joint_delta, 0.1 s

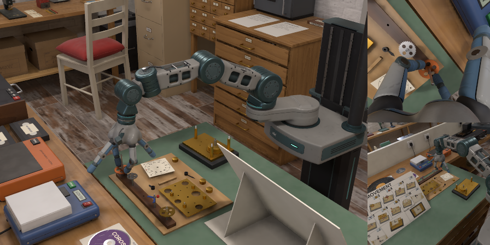R joints 22 -16 57 46 -5 68 83, 780 -101 881, 16 2 -99, 10 -99 0, 32, tips 0 -24 158, 121 0 141, 0 27 158, -121 0 140. Torso joints 545. Base. Camera 1292 1094 1725, -47 -75 -47, -84 54 -1

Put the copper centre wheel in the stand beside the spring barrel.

R497504495494498512502485t500510496i493500505m500483493r507500505 B500500500
